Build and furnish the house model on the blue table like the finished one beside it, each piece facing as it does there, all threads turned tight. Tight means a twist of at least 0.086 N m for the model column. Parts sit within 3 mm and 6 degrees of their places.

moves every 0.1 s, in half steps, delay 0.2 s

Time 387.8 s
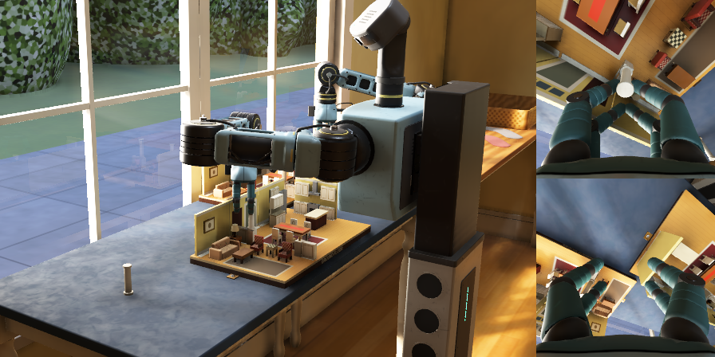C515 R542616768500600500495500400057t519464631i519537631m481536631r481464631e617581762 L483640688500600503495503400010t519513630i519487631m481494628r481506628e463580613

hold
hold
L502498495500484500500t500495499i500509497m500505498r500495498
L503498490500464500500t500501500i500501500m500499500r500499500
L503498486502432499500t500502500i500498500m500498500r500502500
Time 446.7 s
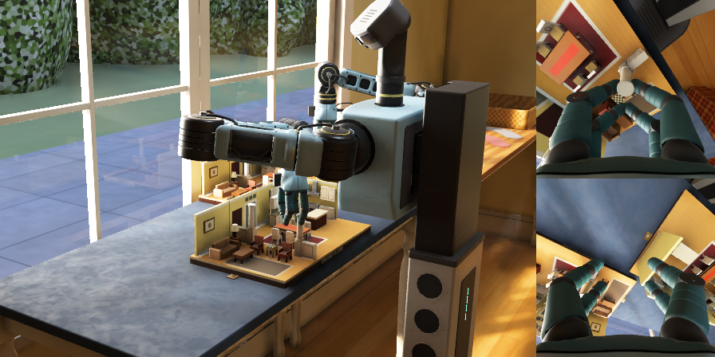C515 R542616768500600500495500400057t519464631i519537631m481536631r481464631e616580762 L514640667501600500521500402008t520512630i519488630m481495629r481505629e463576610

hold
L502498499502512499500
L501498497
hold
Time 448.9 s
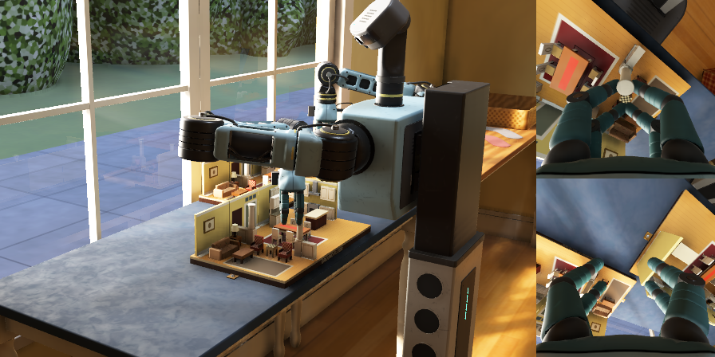C515 R542616768500600500495500400057t519464631i519537631m481536631r481464631e617580762 L514640668502600501504501400008t518511629i519488630m481495629r481505629e463577610

Lt500477487i500537473m500532473r500468473
Lt500489495i500520490m500516490r500484490
Lt500501500i500499500m500496500r500504500
Lt500502500i500498500m500493500r500507500
Lt500504500i500496500m500491500r500508500
Lt500507500i500494500m500487501r500514501
L499500498t500509501i500493500m500489501
Lt500505501i500496500m500492501r500509501
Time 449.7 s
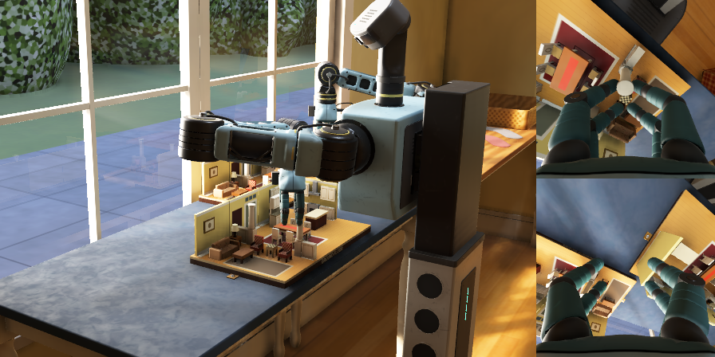C515 R543616768500600500495500400057t519464631i519537631m481536631r481464631e617580762 L514640668502600501504500400016t518516630i519484631m481487629r481513630e463577610

Lt500501501m500496501r500504501
L502498495500490500500
L503496492500472500500
L506496487500444500500
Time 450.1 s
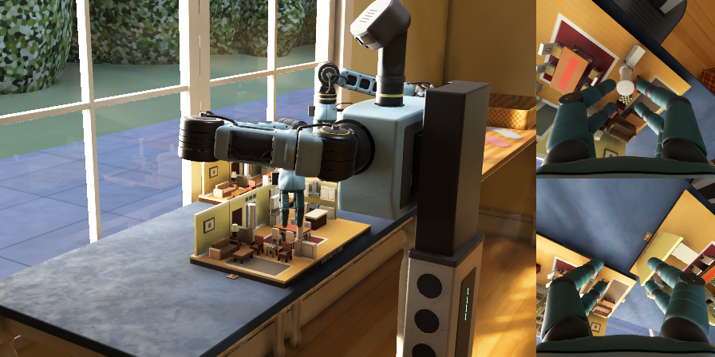C515 R542616768500600500495500400057t519464631i519537631m481536631r481464631e617580762 L514640668502600501505500400025t518520631i519480631m481479631r481521631e463577610

L506498483500416500500r500499500
L509498479500396500500m500501500
L512500480500386500500
L510500483500396500500r500499500
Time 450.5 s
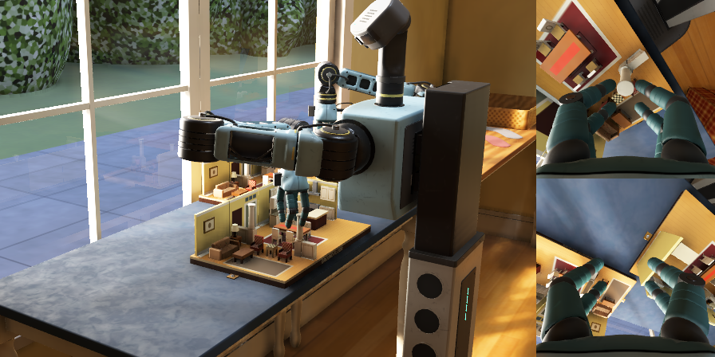C515 R543616768500600500495500400057t519464631i519537631m481536631r481464631e616580762 L514640666501600501544500410024t518520631i519480631m481479631r481521631e463577609

L510500487500414500500
L507498491500444500500t500496500i500504500m500504500r500495500
L504498494500470500500e500494500
Lt500496500m500504500r500495500
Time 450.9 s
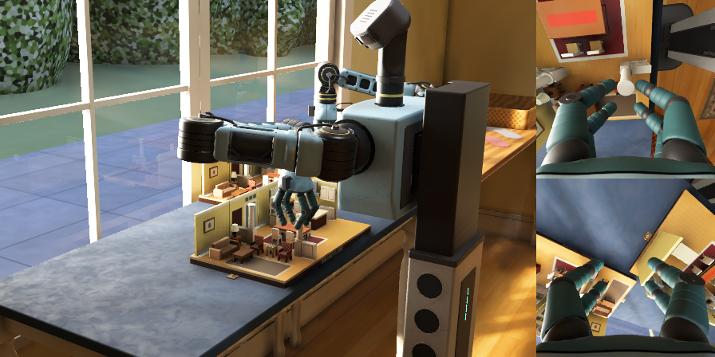C515 R543616768500600500495500400057t519464631i519537631m481536631r481464631e616580762 L516640664501600501583500444024t518519631i519480631m481480631r481520631e463577608

L501500497t500496500i500504500m500504500r500495500
Lt500496500i500504500m500504500r500495500
Lt500496500m500504500r500495500
Lt500501500i500504500m500504500r500495500
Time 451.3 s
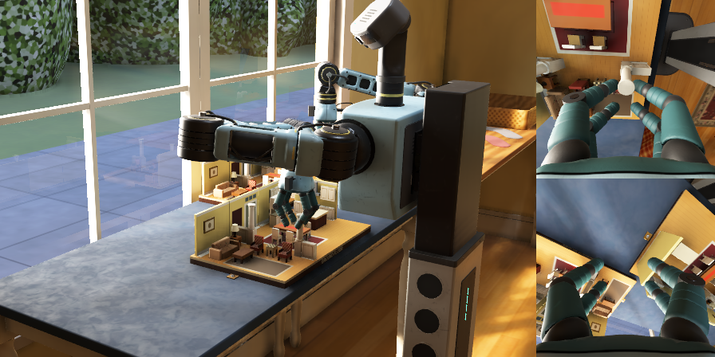C515 R543616768500600500495500400057t519464631i519537631m481536631r481464631e617580762 L516640664501600501586500448014t518515631i519485631m481485631r481514631e463576609

Li500499500m500504500r500495500
Lm500504500r500495500
Lm500504500r500495500
Lm500504500r500496500
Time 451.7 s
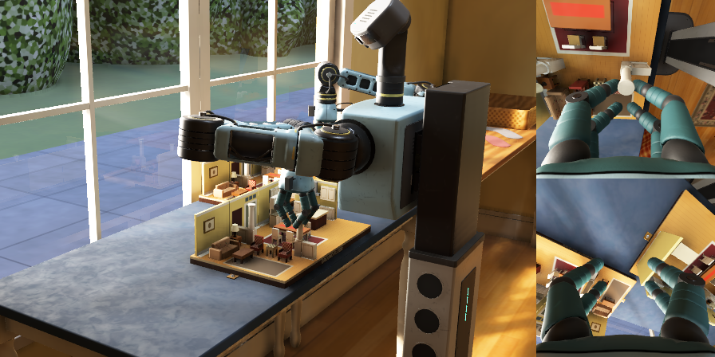C515 R542616768500600500495500400057t519464631i519537631m481536631r481464631e617580762 L516640664501600501586500448014t518516631i519486631m481489631r481508631e463576609

Lm500504500r500497500
Lt500499500i500501500m500501500
Lt500487495i500519492m500518491r500482490
Lt500495500i500504500m500504500r500498500
Lt500499500i500502500m500503499r500496499
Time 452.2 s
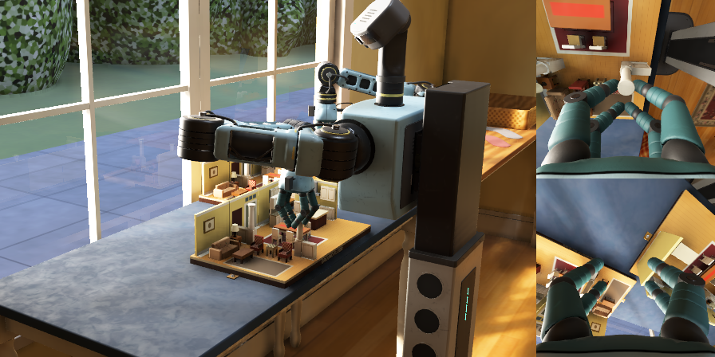C515 R543616768500600500495500400057t519464631i519537631m481536631r481464631e617580762 L516640664501600501586500448012t518514631i519487630m481492631r481505631e463576609

Lt500488495i500518492m500520490r500480489
Lt500477487i500533479m500534475r500466474
Lt500473483i500539471m500539467r500461466
hold
Lt501474484m500539467r500461466
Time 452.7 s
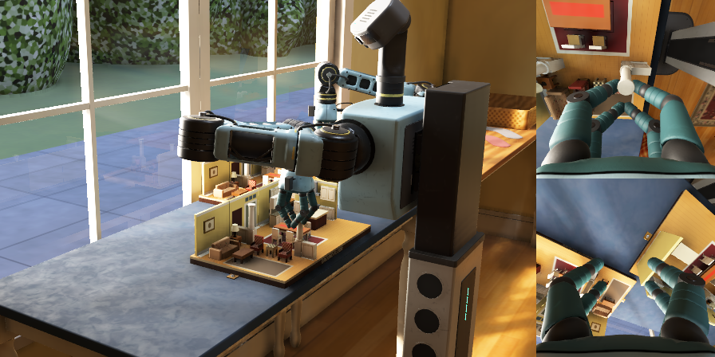C515 R542616768500600500495500400057t519464631i519537631m481536631r481464631e617580762 L516640663501600501586500448007t518511630i519489630m481494631r481503631e463576609

Lt501474485i500538472m500539468
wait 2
L498498501500516500500
L495498504500538500500
L492498507500570500500
L489498511502592499500
L492498512502592499500
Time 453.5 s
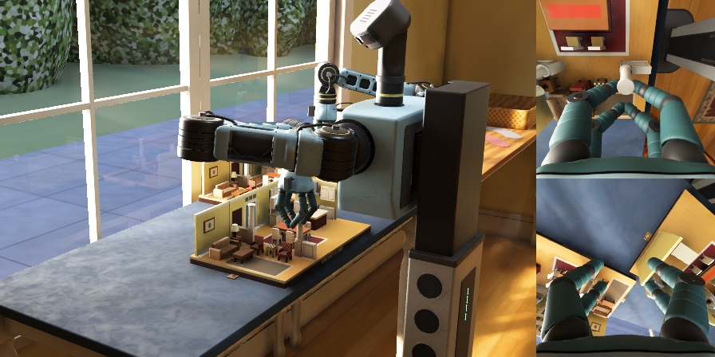C515 R542616768500600500495500400057t519464631i519537631m481536631r481464631e617580762 L516640664501600501579500438007t519511630i519489630m481494631r481503631e463576608

L496498512502576499500
L504498511500548500500t500478487
Lt501482489i500531475m500539467
L515496505
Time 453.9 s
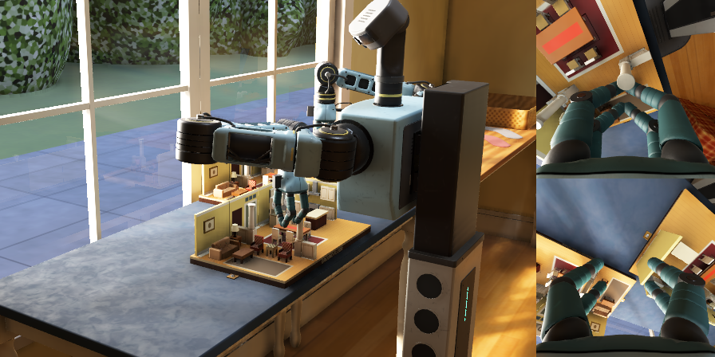C515 R541616767500600500495500400057t519464631i519537631m481536631r481464631e617580762 L512640665501600501542500409000t518504626i519495628m481494631r481503631e462577608

Lt501509504i500498503m500502500r500501500
hold
Li500499503
L504500500500500500500i500502502
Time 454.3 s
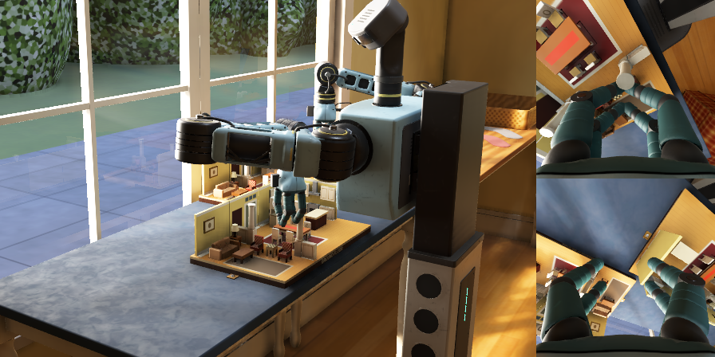C515 R542616767500600500495500400057t519464631i519537631m481536631r481464631e617580762 L512640665501600501536500407000t518507628i519494629m481493631r481505631e462577608

Lt500494498i500509496m500513494r500486494
Lt500482491i500524484m500529481r500471481
Lt500474484i500535470m500540467r500460467
Lt500476485i500535470m500540466r500460466
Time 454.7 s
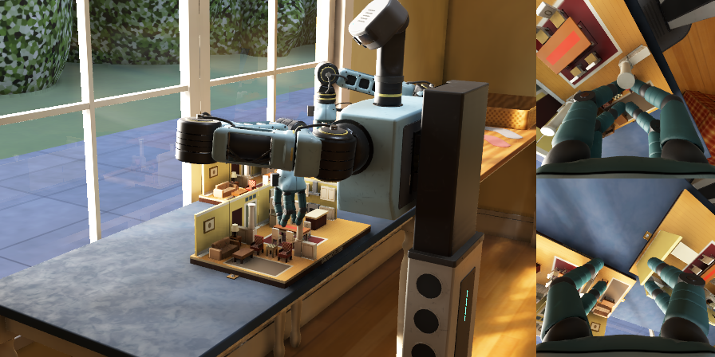C515 R542616768500600500495500400057t519464631i519537631m481536631r481464631e617580762 L512640666501600501537500407000t519510630i519495630m481494631r481505631e462577608

Li500534471
Lt500480487i500533472m500538467r500462466
L504498499500500500500i500532472
Lt500481487m500537467r500463466
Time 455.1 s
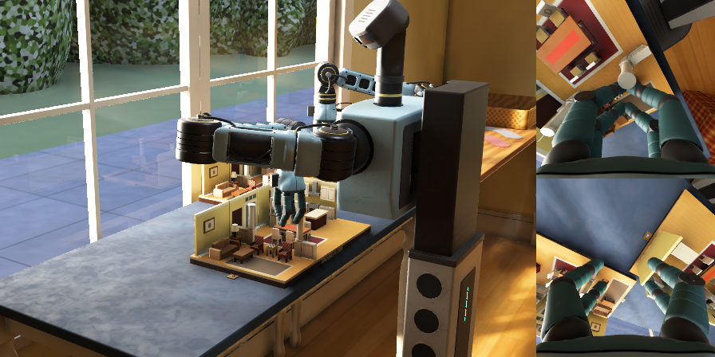C515 R542616768500600500495500400057t519464631i519537631m481536631r481464631e617580762 L512640666501600501537500407000t518506628i519497629m481495631r481504631e462577608

Lt501482487i500531472m500536467r500464467
Lt501483487i500530472r500465467
Li500529472m500535467
L501498497t500484488i500528473m500534468r500466467
Li500527474m500533468r500467468
Lt500485489i500526475m500532469r500468469
Lt500486490i500525476m500531470r500469470
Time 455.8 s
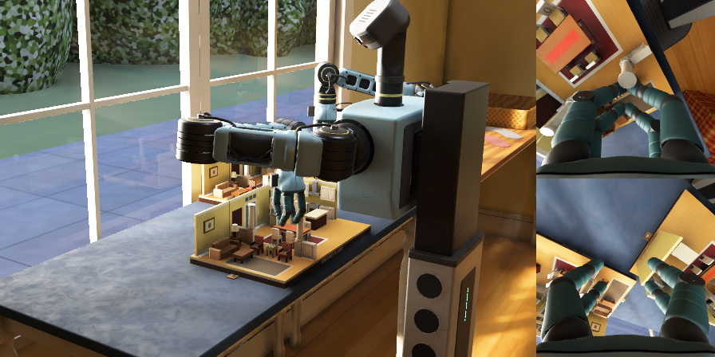C515 R542616768500600500495500400057t519464631i519537631m481536631r481464631e617580762 L512640666500600500537500407000t519507625i519498627m481495629r481504629e462577607

Lt500488491i500523479m500529473r500472473
Lt500499498i500508492m500514488r500487488
L504498499t500514505i500485504m500489501r500512501
Lt500522507i500473507m500476505r500525505
Li500474507m500476505
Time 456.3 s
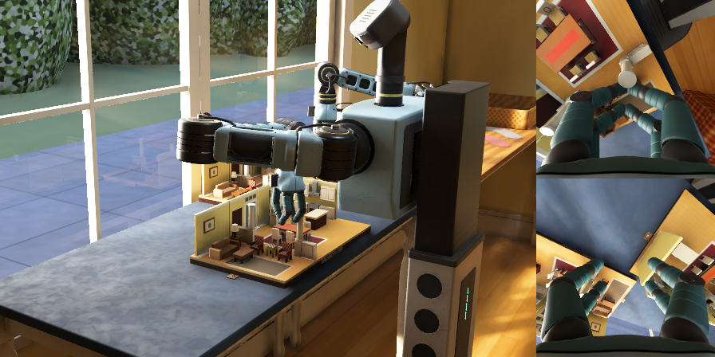C515 R542616768500600500495500400057t519464631i519537631m481536631r481464631e617580762 L511640666501600500537500407000t518509624i519497624m481495626r481505626e462577607

Lt500511503m500483504r500517504
Lt500501500i500494501m500494501r500506501
Lt500498500i500501500m500500501r500500501
Lt500497500m500502500r500498500
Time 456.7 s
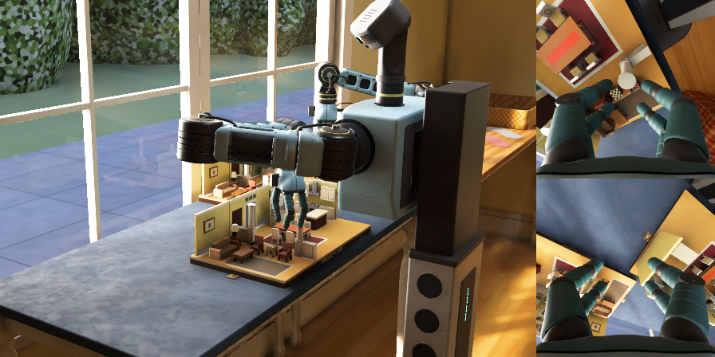C515 R543616768500600500495500400057t519464631i519537631m481536631r481464631e617580762 L512640666501600500537500407040t518529631i519472631m481473631r481527631e462577607

Lt500497500i500503500m500503500r500497500
Li500503500
Lt500498500m500502500r500498500
Li500502500m500502500r500498500
Lt500498500
Li500501500
Lm500501500r500499500
Li500501500
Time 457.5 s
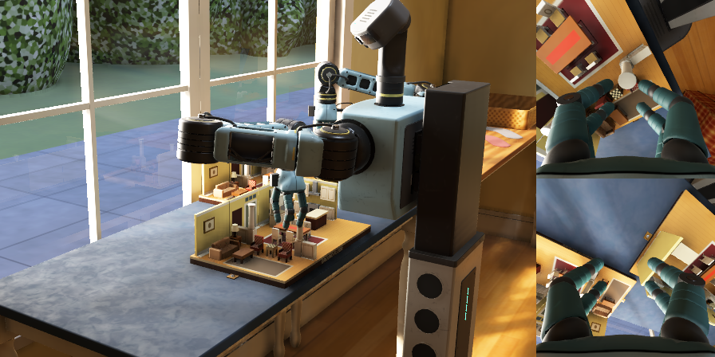C515 R543616768500600500495500400057t519464631i519537631m481536631r481464631e617580762 L512640666501600500537500407029t518523631i519477631m481477631r481523631e462577607

Lt500499501i500501500m500501500r500499500
Lm500501500r500499500
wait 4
L499500498501502497500
hold
hold
hold
L501500497
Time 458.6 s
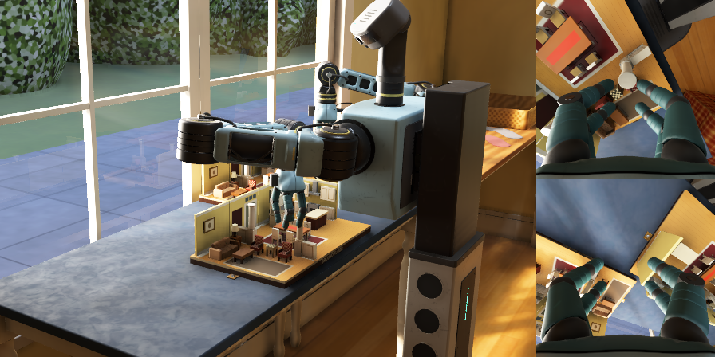C515 R543616768500600500495500400057t519464631i519537631m481536631r481464631e617580762 L512640666502600501536500407029t518522631i519478631m481478631r481522631e462577607

L504500499
L518500501
L531498503
L531498503
hold
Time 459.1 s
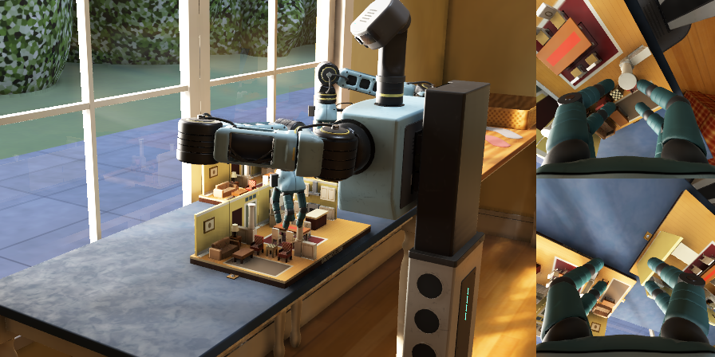C515 R542616768500600500495500400057t519464631i519537631m481536631r481464631e617580762 L513640666502600501536500407029t518522631i519478631m481478631r481522631e463577609

hold
hold
hold
L501500497
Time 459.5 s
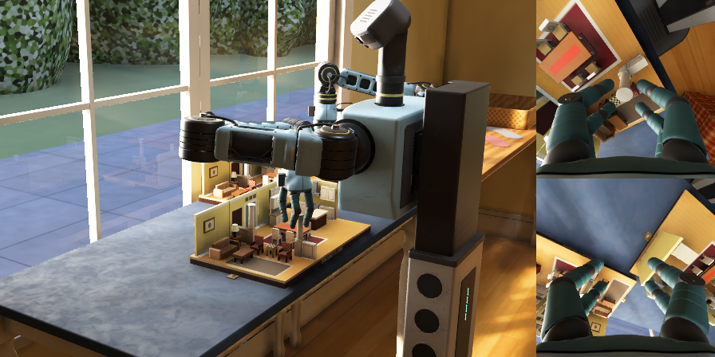C515 R543616768500600500495500400057t519464631i519537631m481536631r481464631e617580762 L516640667502600501536500407029t518522631i519478631m481478631r481522631e463577611

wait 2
Lt500497499i500503499m500502499r500497499
Lt500493498i500509498m500508498r500491498
L500500496500494500500t500497499i500503499m500503499r500497499
L500500494500482500500t500494498i500508498m500508498r500492498
L500500489500464500500t500503501i500497501m500498501r500503501
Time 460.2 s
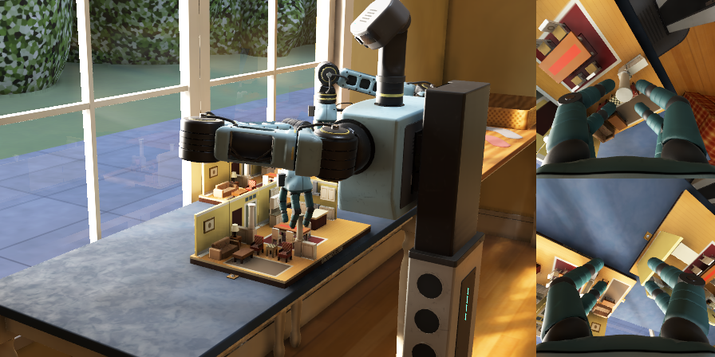C515 R543616768500600500495500400057t519464631i519537631m481536631r481464631e617580762 L516640667502600501536500407021t518518630i519482630m481481630r481518630e463577611

L499498487501444502500
L501498487501428502500m500496502
L504498488500420500500
L504500488500424500500
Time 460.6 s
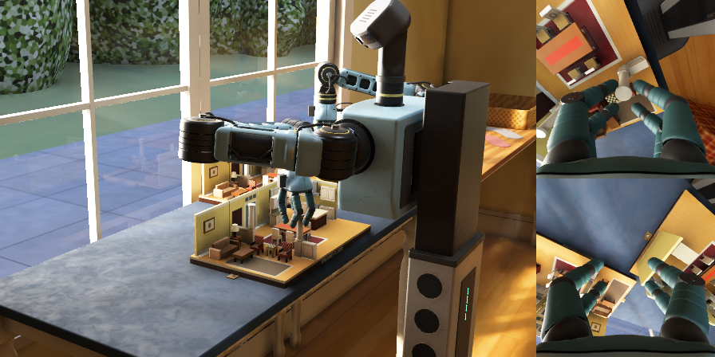C515 R543616768500600500495500400057t519464631i519537631m481536631r481464631e617580762 L516640665501600501556500417022t518519631i519481631m481481630r481518630e463577610

L503500490500438500500
L501500491500458500500t500495500i500504500m500505500r500496500
hold
Lt500495500i500505500m500505500r500496500
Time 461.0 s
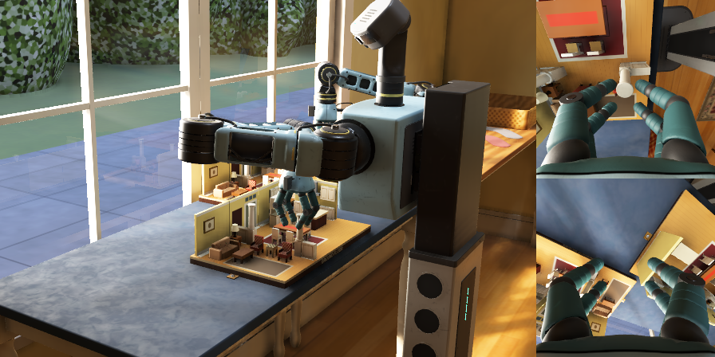C515 R543616768500600500495500400057t519464631i519537631m481536631r481464631e617580762 L516640664501600501584500446024t518520631i519480631m481480631r481520631e463578609

Lt500495500i500505500m500505500r500496500
Lt500495500i500504500m500505500r500496500
Lt501500500i500504500m500505500r500496500
Li500499500m500505500r500496500
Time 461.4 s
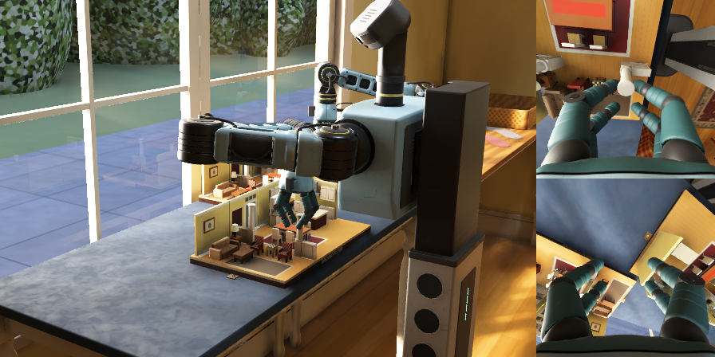C515 R543616768500600500495500400057t519464631i519537631m481536631r481464631e617580762 L517640664501600501587500451013t518514631i519485631m481486631r481515631e463578609

Lt500501499m500505500r500496500
Lm500505500r500496501
Lm500505500r500496500
Lm500504500r500495500
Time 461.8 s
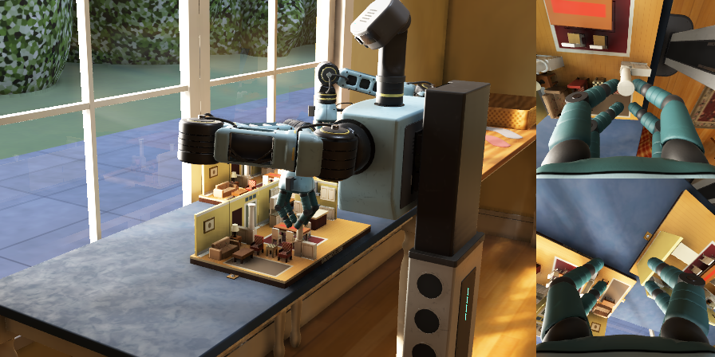C515 R542616768500600500495500400057t519464631i519537631m481536631r481464631e617580762 L516640664501600501587500451014t519515631i519485631m481491631r481511631e463578609

Li500501500m500501500r500499500
Lt500489496i500517493m500516491r500484492
Lt500479489i500532481m500530478r500470479
Lt500476487i500535477m500534474r500466474
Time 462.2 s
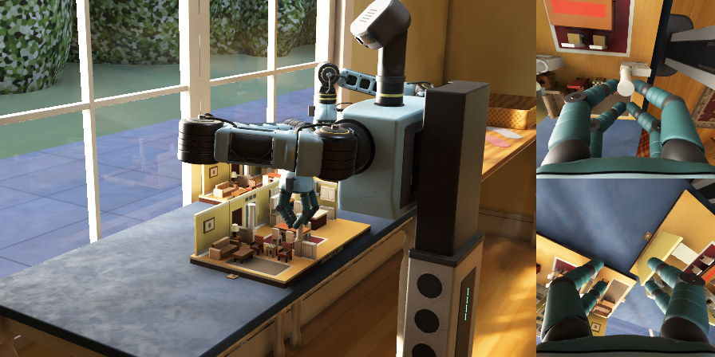C515 R543616768500600500495500400057t519464631i519537631m481536631r481464631e617580762 L516640664501600501587500451012t518514631i519486631m481495631r481508631e463578609

Li500534477m500533474
Lt500477487i500535477m500533474r500466474
Lt500476487i500535476m500534473
Li500536475m500535472r500465472
Lt500475486i500536474m500535471
Li500537474m500536470r500464471
Lt500475485i500537473m500536469r500463470
Lt500474485
hold
hold
L500496500
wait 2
L500496500502508499500
L498496501502520499500
L494496502502536499500
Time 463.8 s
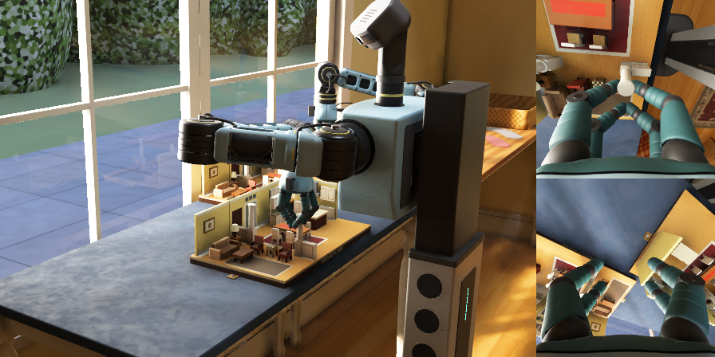C515 R542616768500600500495500400057t519464631i519537631m481536631r481464631e617580762 L516640664501600501587500450008t518512630i519488630m481496630r481506630e463578609

L493496505500548500500
L495496504500548500500
L496496506500540500500
L500498504502526499500
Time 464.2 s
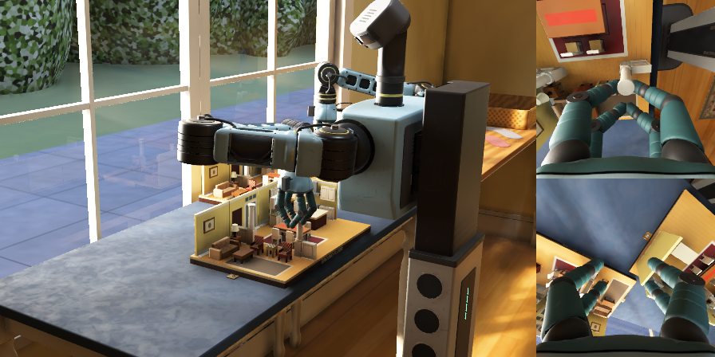C515 R542616768500600500495500400057t519464631i519537631m481536631r481464631e617580762 L515640664501600501573500432007t518512629i519489630m481496630r481506630e462578608

hold
hold
hold
hold
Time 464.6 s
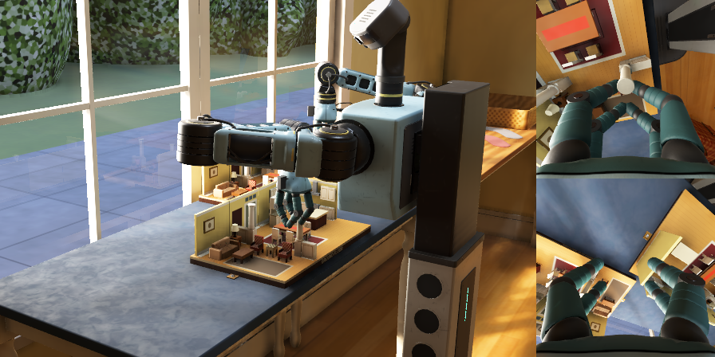C515 R542616768500600500495500400057t519464631i519537631m481536631r481464631e617580762 L515640664501600501566500424006t518511629i519489630m481496630r481506630e462578608

L502500499500500500500t501476486i500537472
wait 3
L502500499
hold
Lm500535469r500464470
Lm500534469r500465470
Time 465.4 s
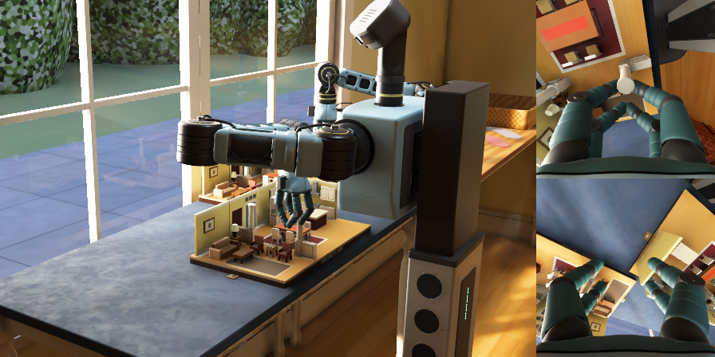C515 R542616768500600500495500400057t519464631i519537631m481536631r481464631e617580762 L514640664501600501565500424006t519511629i519489630m481496629r481506630e462578608

Lt500483491i500528483m500526480r500474481
Lt500495498i500509496m500506496r500494496
Lt500501500i500499500m500495500r500505500
Lt500503500i500497500m500493500r500507500
Lt500505500i500495500m500490501r500510501
Lt500509501i500492500m500485501r500513501
Lt500511501i500491500
Lt500505502i500496501
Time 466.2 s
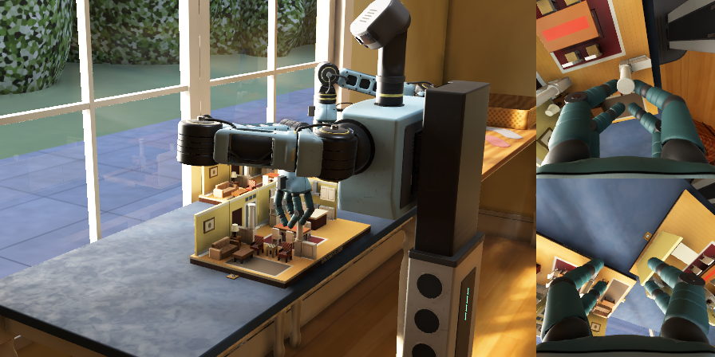C515 R543616768500600500495500400057t519464631i519537631m481536631r481464631e617580762 L515640664501600501565500424014t519515629i519485630m481489630r481514630e462578608

L501498497500498500500t500500501m500496501
L504496499500492500500m500499501r500500501
L506496498501480502500r500499500
L507498497503466501500m500501500
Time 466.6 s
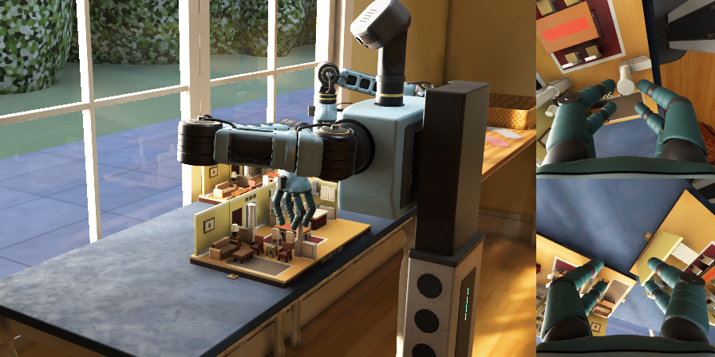C515 R543616768500600500495500400057t519464631i519537631m481536631r481464631e617580762 L515640664501600501566500425026t519522631i519480631m481478631r481522631e462578608

L509498494502454499500r500499500
L508498493502456499500
L506498493500464500500t500495500i500505500m500505500r500495500
hold
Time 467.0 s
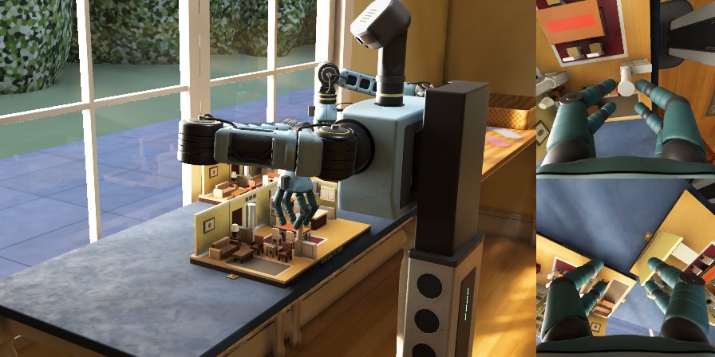C515 R543616768500600500495500400057t519464631i519537631m481536631r481464631e617580762 L516640664501600502579500439025t519520631i519480631m481479631r481521631e462578608

L503500497500490500500t500495500i500505500m500505500r500495500
Lt500495500i500505500m500505500r500495500
Lt500495500i500505500m500505500r500495500
Lt500501500i500505500m500505500r500495500
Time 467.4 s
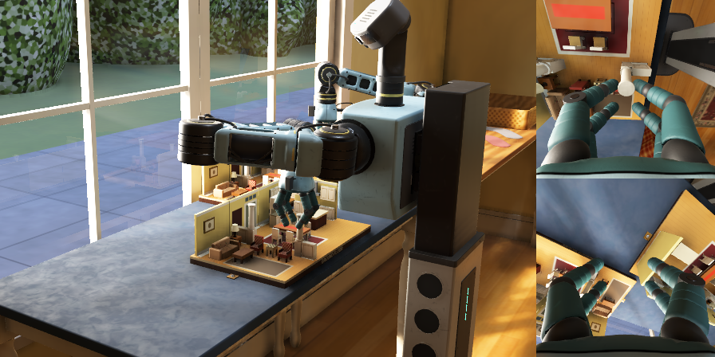C515 R543616768500600500495500400057t519464631i519537631m481536631r481464631e617580762 L516640664501600502586500449015t519516631i519485631m481483631r481516631e463578609

Lt500501500i500500499m500505500r500495500
Li500500499m500505500r500495500
Lm500505500r500495500
Lm500505500r500495500
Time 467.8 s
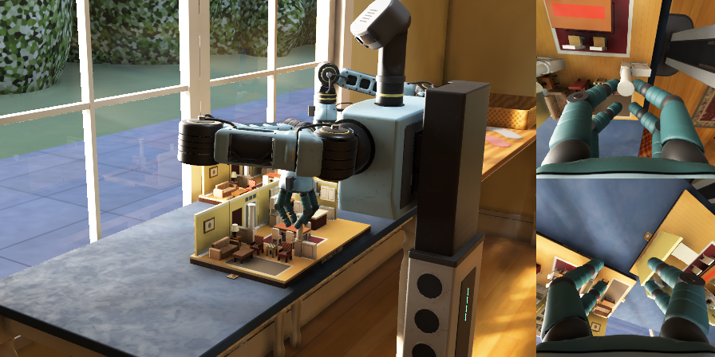C515 R542616768500600500495500400057t519464631i519537631m481536631r481464631e617580762 L516640664501600502586500449014t519516631i519486631m481489631r481511631e462578609

Lm500505500r500495500
Lt500487495i500517493m500516492r500484492
Lt500477488i500532481m500530479r500471479
Lt500475486i500535477m500533474r500467474
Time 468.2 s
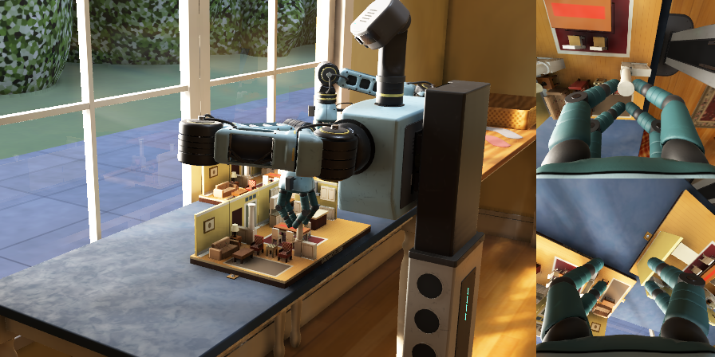C515 R543616768500600500495500400057t519464631i519537631m481536631r481464631e617580762 L516640664501600502586500449014t519515631i519486631m481493632r481507631e462578609

hold
Lt500476487i500536476m500533474r500467474
Lt500475486i500536475m500534473
Li500537475r500466473
Li500537474m500535472r500465472
Lt500474485i500538473m500535471r500465471
Lt500473484i500539471m500536469r500464469
L499498498500506500500
L497498499500514500500
L496498501500530500500
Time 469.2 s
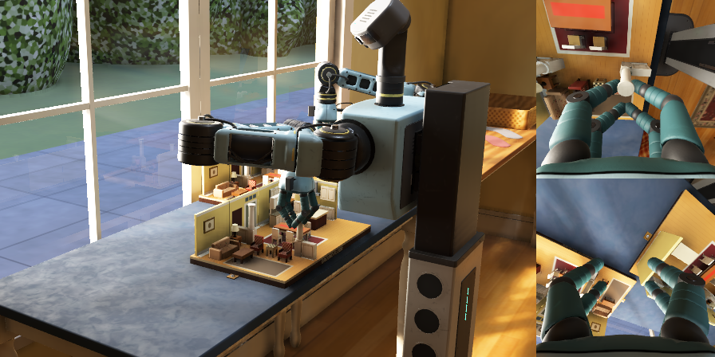C515 R542616768500600500495500400057t519464631i519537631m481536631r481464631e617580762 L516640664501600502586500449008t519512630i519488630m481495630r481505630e463578609

L493498503500546500500
L493498505500550500500
L495498504500544500500
L497498503500530500500
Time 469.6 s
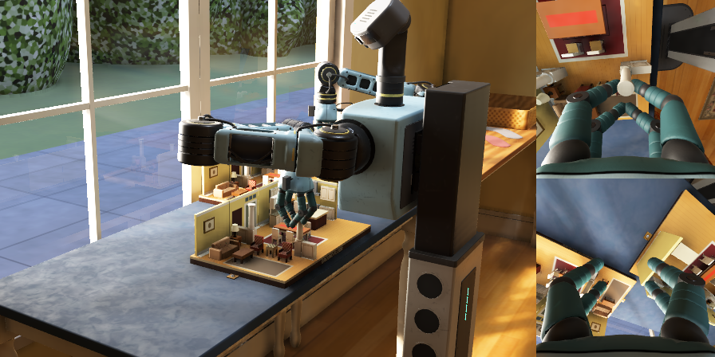C515 R542616768500600500495500400057t519464631i519537631m481536631r481464631e617580762 L515640664501600501573500432008t519512630i519489630m481495630r481505630e462578608

hold
hold
hold
hold
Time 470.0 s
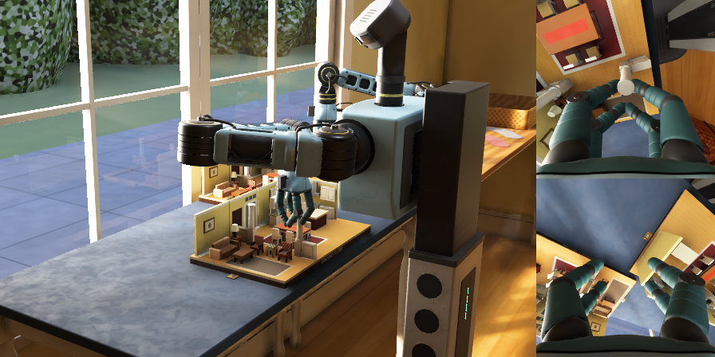C515 R542616768500600500495500400057t519464631i519537631m481536631r481464631e617580762 L515640665501600501564500423008t520512630i519489630m481495630r481505630e462578609

L501498502502516499500
L500498504502528499500
L500498504502528499500
hold
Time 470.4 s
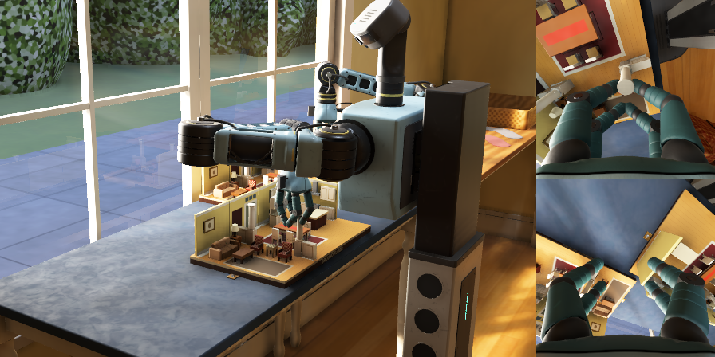C515 R542616768500600500495500400057t519464631i519537631m481536631r481464631e617580762 L514640665501600501559500419007t519512630i519489630m481495630r481505630e462579608

hold
L504498500500502500500
hold
hold
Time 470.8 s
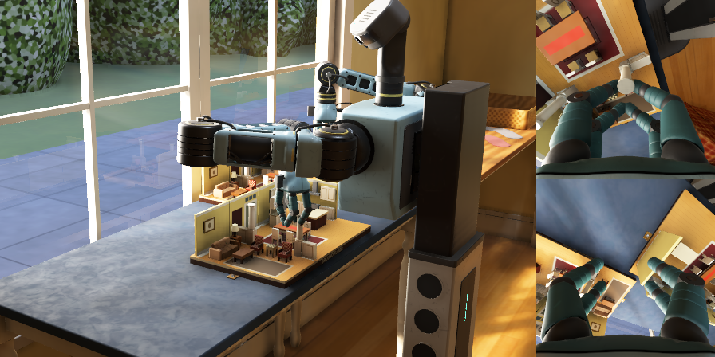C515 R542616768500600500495500400057t519464631i519537631m481536631r481464631e617580762 L514640665501600501552500415006t519511629i519489630m481495630r481505630e462579608

L502500499
hold
Lt500476487
Lt501481489i500531476m500537469r500463469
hold
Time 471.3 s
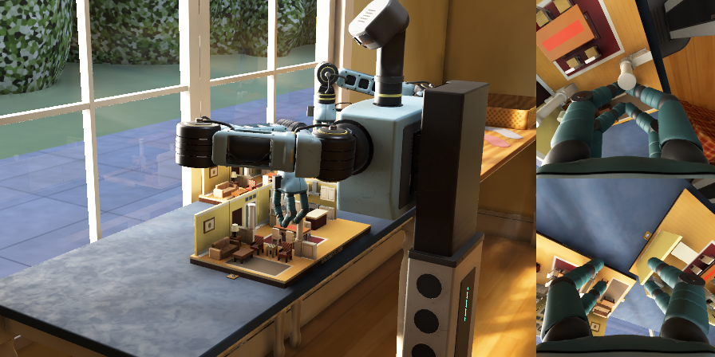C515 R542616767500600500495500400057t519464631i519537631m481536631r481464631e617580762 L513640664501600501552500415000t518504627i519496627m481495630r481505630e462579607

Lt501482489i500530477m500536470r500464470
Lt501490495i500520487m500525482r500475482
Lt501506501i500499499m500502496r500498496
Lt501516504i500485503m500485501r500515501
Lt501517504i500482503m500484501r500516501
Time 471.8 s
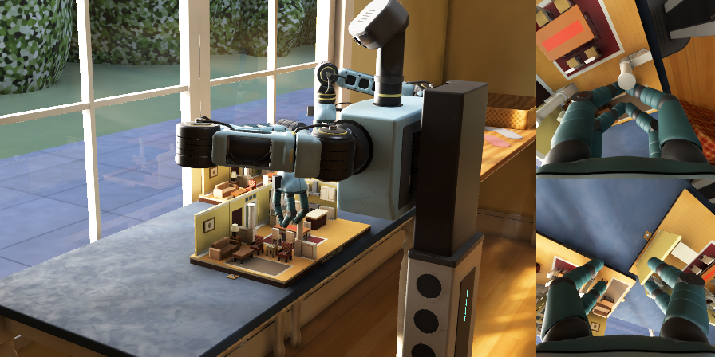C515 R542616767500600500495500400057t519464631i519537631m481536631r481464631e617580762 L513640665501600501552500415000t518505627i519495628m481495630r481505630e462579607

Lt501514503i500483503
Lt500505501i500490502m500493501
Lt500499500i500498500r500502500
Li500502500
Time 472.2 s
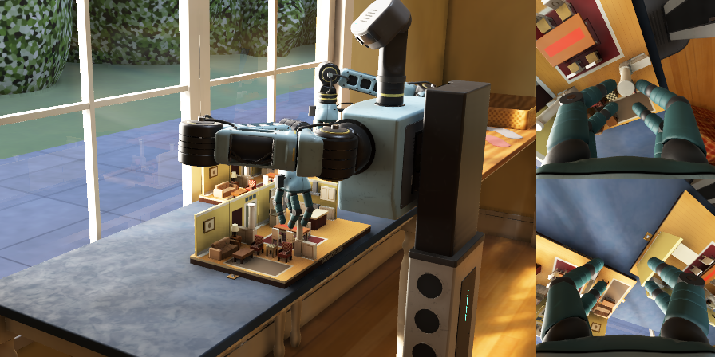C515 R543616768500600500495500400057t519464631i519537631m481536631r481464631e617580762 L515640666501600501552500415029t519522631i519478631m481480631r481520631e462579608

Li500503500
Li500503500m500501500
hold
L501492497r500499500
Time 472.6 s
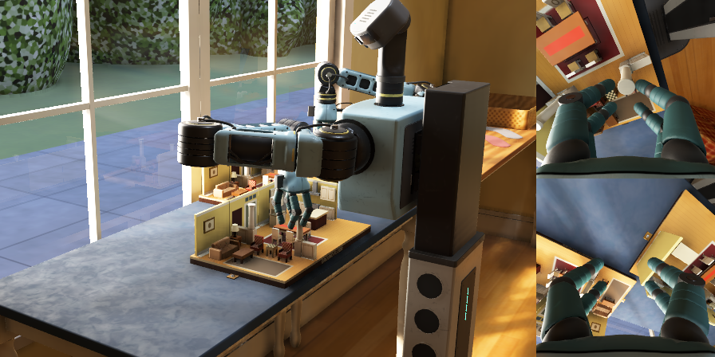C515 R543616768500600500495500400057t519464631i519537631m481536631r481464631e617580762 L514640665501600501552500415024t519520631i519480631m481480631r481520631e462579608

L502466499t500499500i500501500m500501500
L500442496500496500500
L488432487500478500500
L471436475500454500500
L448448461500420500500
